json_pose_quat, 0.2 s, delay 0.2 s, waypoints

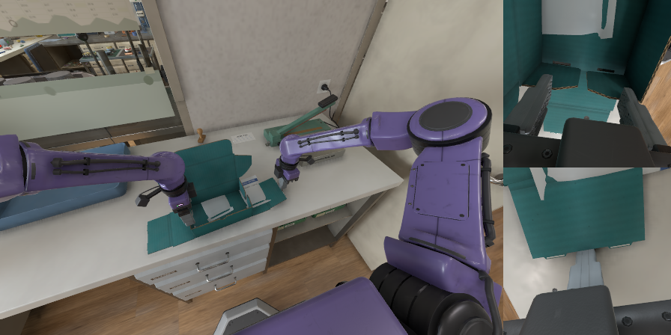R 497 -288 27, -1 3 -100, 100 7 0, 0. L 466 83 83, -1 0 -100, -100 -6 1, 78. Base. Camera 122 -27 598, 65 -22 -72, -32 -95 0
{"right": {"position": [0.497, -0.288, 0.027], "rotation": [0.013, -0.680, -0.733, -0.010], "gripper": 0.000}, "left": {"position": [0.466, 0.083, 0.083], "rotation": [0.002, 0.728, -0.686, -0.003], "gripper": 0.078}, "base": [0.000, 0.000, 0.000]}

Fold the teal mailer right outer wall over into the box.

{"right": {"position": [0.501, -0.280, 0.045], "rotation": [0.081, -0.676, -0.729, -0.075], "gripper": 0.001}, "left": {"position": [0.469, 0.084, 0.073], "rotation": [0.007, 0.727, -0.687, -0.006], "gripper": 0.079}, "base": [0.000, 0.000, 0.001]}
